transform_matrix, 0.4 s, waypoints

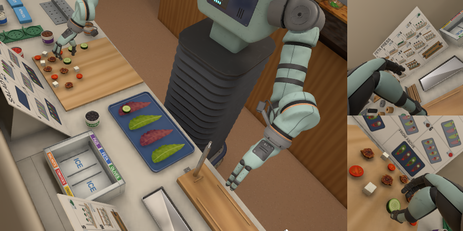R 459 -439 51, 0 1 -100, 99 -17 0, 41, tips 12 13 105, 18 66 105, 3 66 106. L 506 401 286, 0 0 -100, -100 0 0, 81, tips 13 10 103, 18 -89 104, 3 -90 105. Base. Camera 963 445 908, -55 -34 -76, -68 71 17
right matrix: 0.166 0.986 0.002 0.459 0.986 -0.166 0.006 -0.439 0.006 0.001 -1.000 0.051; gripper: 0.041; thumb: 0.012 0.013 0.105; index: 0.018 0.066 0.105; middle: 0.003 0.066 0.106
left matrix: 0.000 -1.000 -0.003 0.506 -1.000 0.000 0.000 0.401 0.000 0.003 -1.000 0.286; gripper: 0.081; thumb: 0.013 0.010 0.103; index: 0.018 -0.089 0.104; middle: 0.003 -0.090 0.105
base: 0.000 0.000 0.000

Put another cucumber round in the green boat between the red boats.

right matrix: 0.167 0.986 0.003 0.459 0.986 -0.167 0.005 -0.439 0.005 0.002 -1.000 0.025; gripper: 0.043; thumb: 0.012 0.012 0.105; index: 0.018 0.067 0.105; middle: 0.003 0.067 0.106
